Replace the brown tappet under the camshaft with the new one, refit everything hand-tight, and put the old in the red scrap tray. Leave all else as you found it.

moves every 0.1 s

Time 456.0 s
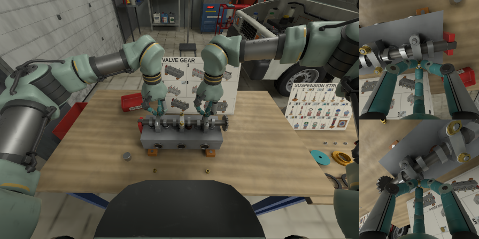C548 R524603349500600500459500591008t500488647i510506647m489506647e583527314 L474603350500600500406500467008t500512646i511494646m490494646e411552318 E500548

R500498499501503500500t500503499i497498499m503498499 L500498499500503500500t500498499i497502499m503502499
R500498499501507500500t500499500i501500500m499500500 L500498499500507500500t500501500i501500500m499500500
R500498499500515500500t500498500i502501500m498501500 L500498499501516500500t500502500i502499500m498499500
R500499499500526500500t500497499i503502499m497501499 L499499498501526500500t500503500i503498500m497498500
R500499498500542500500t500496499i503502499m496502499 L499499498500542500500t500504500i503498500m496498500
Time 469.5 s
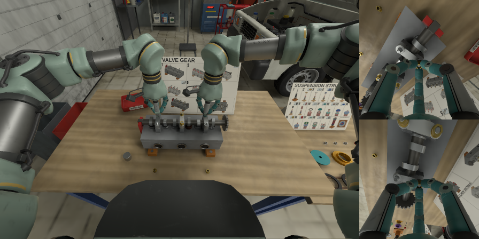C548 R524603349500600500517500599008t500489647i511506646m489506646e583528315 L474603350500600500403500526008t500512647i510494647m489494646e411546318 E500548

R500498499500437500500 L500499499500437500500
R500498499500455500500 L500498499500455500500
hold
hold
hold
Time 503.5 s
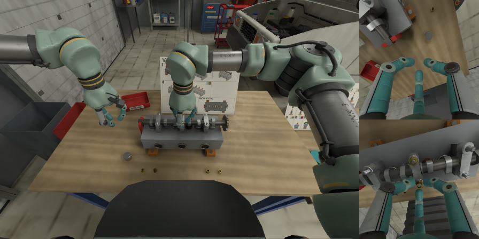C548 R499603337500600500566500425020t500482647i516510646m484509647e568540322 L437595331500600500499500400024t500520647i517490647m483490647e381520290 E500548

R501499499500569500500
R501499499500569500500
R501499498500569500500
R501499498500569500500
R501499498500569500500
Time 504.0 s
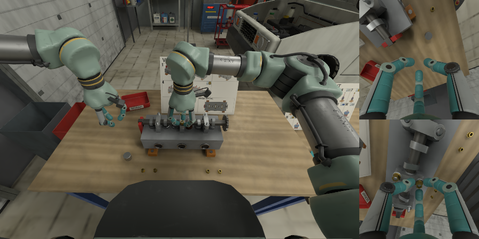C548 R499603337500600500479500402020t500482647i516510646m484509647e568547323 L437595331500600500499500400024t500520647i517490647m483490647e381520290 E500548

R501499499500570500500
R501499499500570500500e496520502 Le501501502
R501499499500569500500
R501499499500569500500
R501499499500565500500
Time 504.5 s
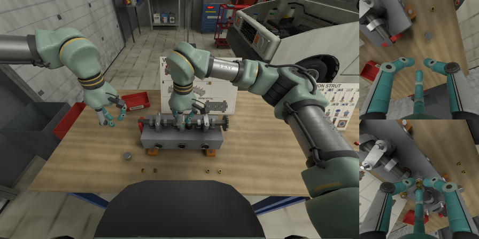C548 R499603337500600500402500479020t500482647i516510646m484509647e567555324 L437595331500600500499500400024t500520647i517490647m483490647e381520290 E500548

R501499499500546500500
R501499498500524500500
hold
hold
hold
R501498499500504500500t500505500i497498500m504498500
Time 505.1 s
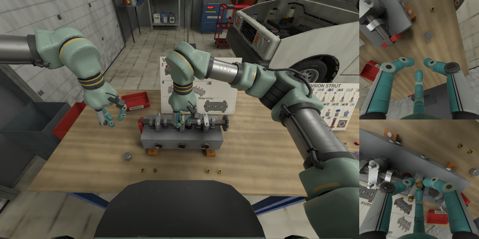C548 R499603337500600500400500510020t500482647i516510646m484509647e567558324 L437595331500600500499500400024t500520647i517490647m483490647e381520290 E500548

R501498499500506500500t500506500i496497500m504497500
R501499499500499500500t500506500m505497500
R501499499500485500500t500506500i496497500m505497500
R501499499500468500500t500501499i496497500m505497500
R501499499500455500500t500503499i499499500m502499499
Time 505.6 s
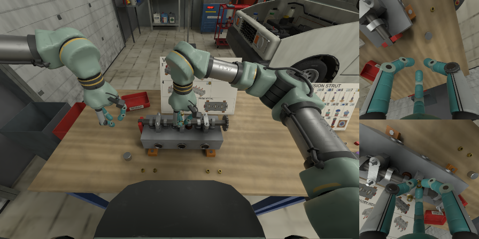C548 R499603337500600500400500498010t500487648i512507647m489506648e567557324 L437595331500600500499500400024t500520647i517490647m483490647e381520290 E500548

R501499499500444500500t500507497i495497497m507497496
R501499499500438500500t500511495i491494494m511494493
R501499499500435500500t500512494i488493492m514493492e503486499
R501498499500434501500
R501498498500433500500
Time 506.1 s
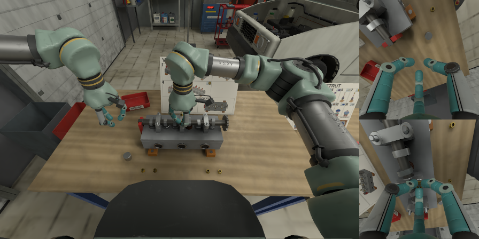C548 R499603337500600500440500420008t500489647i511507646m490506647e568550323 L437595331500600500499500400024t500520647i517490647m483490647e381520290 E500548

R501498498500433500500
R500498498500433500500i489492493
R501498498500433500500
R501498498500433500500
R501498499500433500500
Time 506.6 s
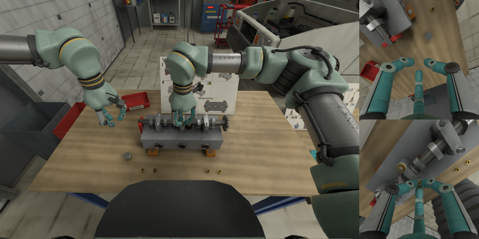C548 R499603337500600500535500406008t500489647i511506646m490506647e568543323 L437595331500600500499500400024t500520647i517490647m483490647e381520290 E500548

R501498499500433500500e498491499
R501498499500433500500
R501498499500433500500
R501498499500433500500
R501498499500434500500
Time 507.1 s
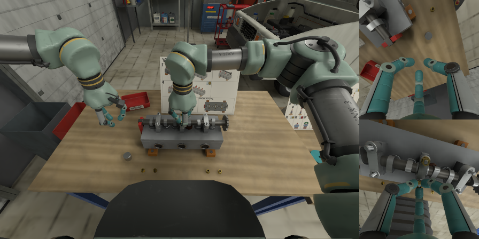C548 R499603337500600500598500480008t500489647i511506646m490506647e568538322 L437595331500600500499500400024t500520647i517490647m483490647e381520290 E500548

R501498499500434500500
R501498499500433500500
R501498499500433500500
R501498499500433500500i489493493m512492492
R501498499500433500500
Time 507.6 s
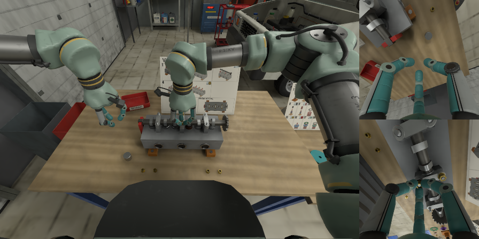C548 R499603337500600500570499572008t500489647i511506646m490506647e567532321 L437595331500600500499500400024t500520647i517490647m483490647e381520290 E500548

R501498499500433500500
R501498499500433500500
R501498499500433500500
R501498499500437500500
R501498499500455500500
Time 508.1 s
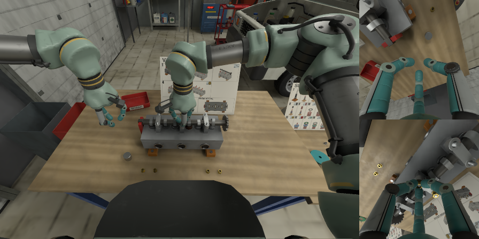C548 R499603337500600500478500598008t500489647i510507646m489506647e566529320 L437595331500600500499500400024t500520647i517490647m483490647e381520290 E500548

hold
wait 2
R501498499500500500500
hold
hold
R501498499500503500500t500508496i492494495m510495494
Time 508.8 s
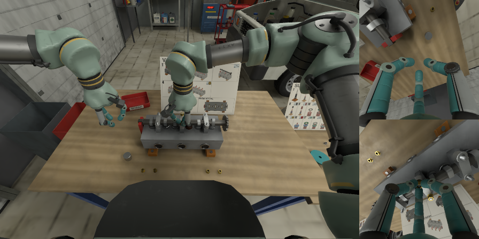C548 R499603337500600500459500591008t500489647i510507646m489506646e566528320 L437595331500600500499500400024t500520647i517490647m483490647e381520290 E500548

R501498499500507500500t500503499i497498499m503498499
R501498499500516500500t500499500i501500500m499500500
R501498499500526500500t500498500i502501500m498501500e501508502
R501499499500542501500t500497499i502502499m497501499
R501499499501555501500t500496500i503503500m496502500
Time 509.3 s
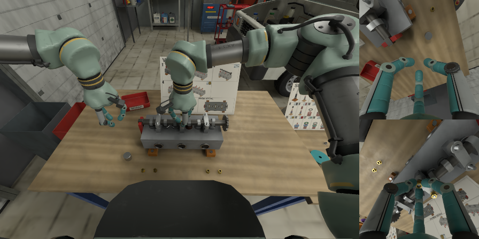C548 R499602337500600500479500598012t500486648i512507646m488507647e566530320 L437595331500600500499500400024t500520647i517490647m483490647e381521290 E500548

R501499499501565500500t500495499i504502500m496502500
R501499498500568500500i502501500m498502500
R501499498500569500500t500499500m499501500
R501499498500569500500i501500501
R501499499500569500500
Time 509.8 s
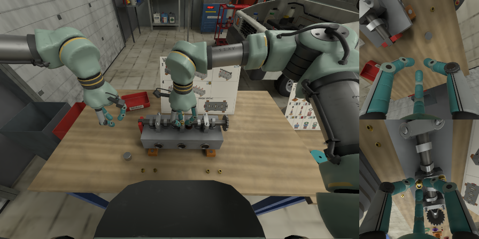C548 R499602337500600500576500565020t500481647i515509646m484509647e567533321 L437594331500600500499500400024t500520647i517490647m483490647e381520290 E500548

R501499499500569501500
R501499499500569501500
R501499499501569500500
R501499499500570500500e500514503
R501499498500570500500
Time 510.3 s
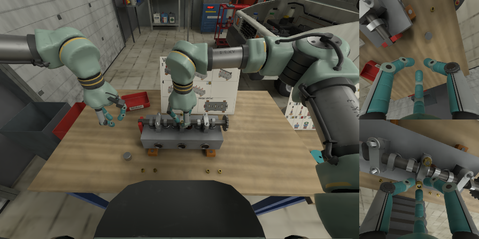C548 R499602337500600500595500468021t500482647i516509647m484509647e568537322 L437595331500600500499500400024t500520647i517490647m483490647e381520290 E500548

R501499499500569500500
R501499499500569500500
R501499499500569500500e499518503
R501499498500569500500
R501499499500569500500
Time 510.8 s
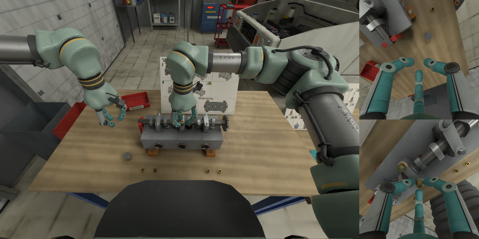C548 R499603337500600500520500402021t500482647i516509647m484509647e568544323 L437595331500600500499500400024t500520647i517490647m483490647e381521290 E500548

R501499499500569500500
R501498499501569500500
R501499498501569500500
R501499498500569500500
R501499499500569500500
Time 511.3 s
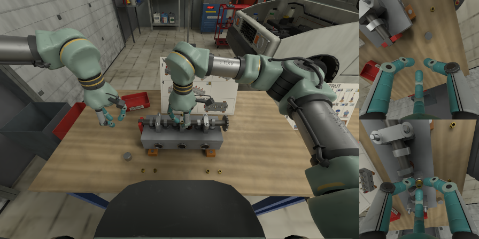C548 R499603337500600500426500433021t500482647i516509647m484509647e568551323 L437595331500600500499500400024t500520647i517490647m483490647e381521290 E500548

R501499499500570500500
R501499499500566500500e496521501 Le502501502
R501499499500546500500
R501499499500524500500
hold
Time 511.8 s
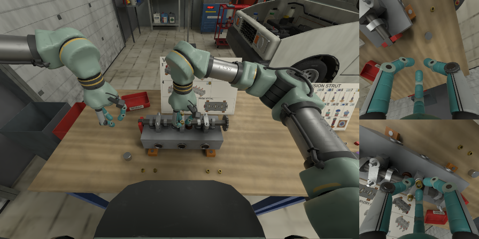C548 R499603337500600500400500508021t500482647i516509647m484509647e567557324 L437595331500600500499500400024t500520647i517490647m483490647e381520290 E500548

hold
hold
R501498498500504500500t500505500i495498500m504498500
R501498498500507500500t500506500i495497500
R501499499500500501500t500506500i495497500m504497500
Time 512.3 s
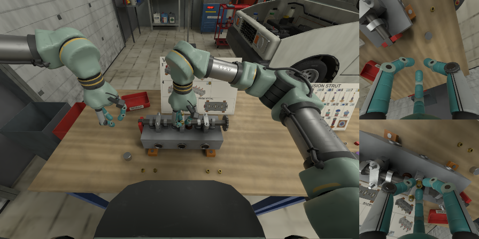C548 R499603337501600500401501514015t500485647i514508647m486508647e567558324 L437595331500600500499500400024t500520647i517490647m483490647e381520290 E500548

R501499499500487501500t500506499i495497499m505497500
R501499499500469500500t500501499i495497499
R501499499501455500500t500503499i498499499m502499499
R501499499501443500500t500507497i493496496m506497496
R501499499500437500500t500511495i489493493m511495493
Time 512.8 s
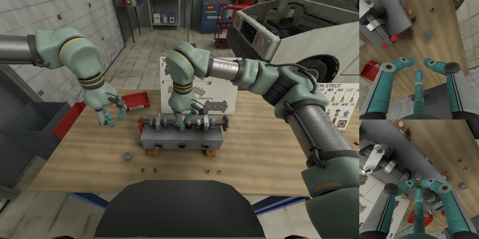C548 R499603337500600500405500468010t500487647i511507647m488506647e568554324 L437595331500600500499500400024t500520647i517490647m483490647e381520290 E500548

R501498499500433500500t500512494i487492492m513493492
R501498499500432500500
R501498499500431500500
R500498499500431500500i488491492
R500498499500431500500e499488499
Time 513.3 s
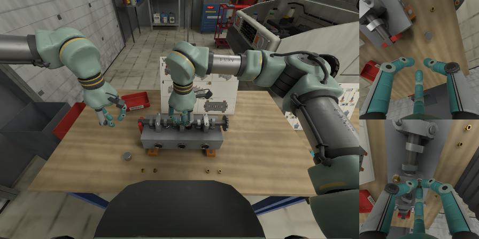C548 R499603337500600500477500403008t500488647i510507647m489506646e568546323 L437595331500600500499500400024t500520647i517490647m483490647e381520290 E500548

R501498499500432500500
R501498499500432500500
R501498499500431500500
R501498499500431500500
R501498499500431500500
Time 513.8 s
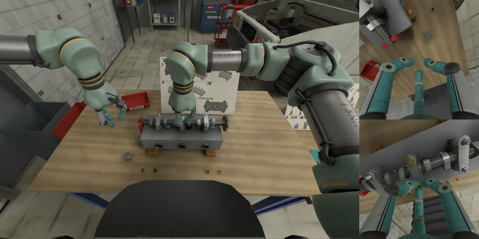C548 R499603337500600500572500430008t500488647i510506647m489506646e568540322 L437595331500600500499500400024t500520647i517490647m483490647e381520290 E500548

R501498499500431500500
R501498499500431500500
R501498499500431500500
R501498498500432500500
R501498499500432500500
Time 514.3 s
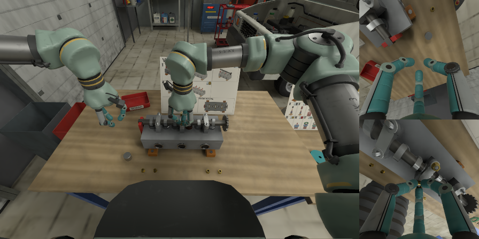C548 R499603337500600500597499526008t500488647i510506646m489506646e567534321 L437595331500600500499500400024t500520647i517490647m483490647e381520290 E500548

R501498499500431500500
R501498499500431500500e498495499
R501498499500431500500
R501498499500431500500
R501498499500435500500
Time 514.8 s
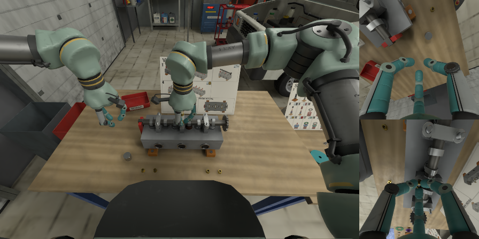C548 R499603337500600501527499596008t500488647i510506646m489506646e567531320 L437595331500600500499500400024t500520647i517490647m483490647e381520290 E500548

R501497499500454500500
R501495499500476500500
R501492499
R501489498
R501486498
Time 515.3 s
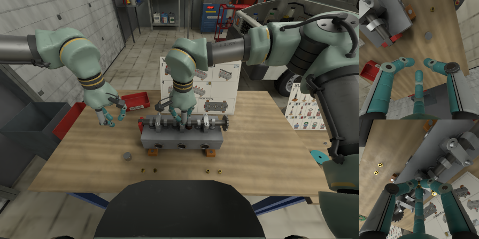C548 R499600337500600500486500599008t500488647i511506646m490506646e566528320 L437595331500600500499500400024t500520647i517490647m483490647e381520290 E500548

R501484498
R501488499
R501493499
hold
hold
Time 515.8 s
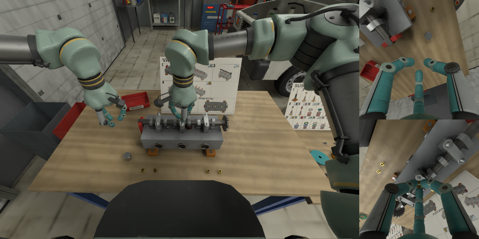C548 R499597337500600500487500599008t500488647i511506646m490506646e566525319 L437595331500600500499500400024t500520647i517490647m483490647e381520290 E500548

hold
R508498494500502500500 L509499501501502500500
R517498488500504500500 L519499504501505500500
R532503479500507501500i488493493m511492494 L534499508500510500500
R544510472499509501500 L548499512500513501500
R555522465499511502500 L563500516500516500500
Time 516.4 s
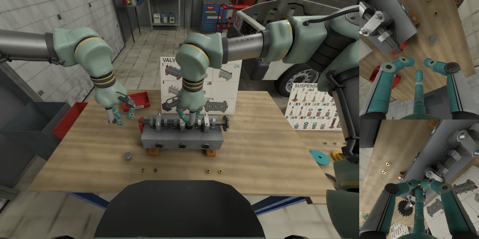C548 R508598331500600500494500600008t500488647i510506646m489506646e577526317 L446595334500600500490500401024t500520647i517490647m483490647e389519297 E500548

R560532461499512501500 L573500519500516500500
R561541459499512501500 L577500521500517500500
R558546460498512501500 L578499521500517500500
R556550461498511501500 L576500520501517500500
R553552463498511501500 L574501519501516499500
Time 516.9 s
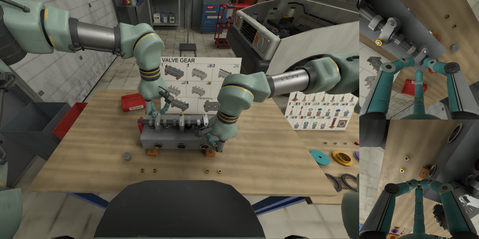C548 R533616315497600499511501599008t500488647i510506646m489506646e601538308 L478595344499600500465499406024t500520647i517490647m483490647e417519313 E500548

R549552465499511501500 L564504517501515499500
R542549469499511501500 L552506514500513499500
R531542477499509500500 L533510509501509499500
R520533485499506500500 L517514504
R509524492 L505516501501502499500
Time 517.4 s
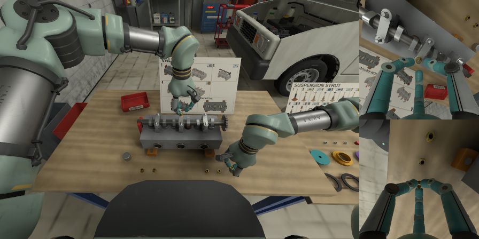C548 R549636304496600497526504597008t500488647i510506646m489506646e617553297 L498599350500600500450500414024t500520647i517490647m483490647e436524319 E500548

R502517496 L500516500
R500509498 L499510499
hold
R500500499
L499499498
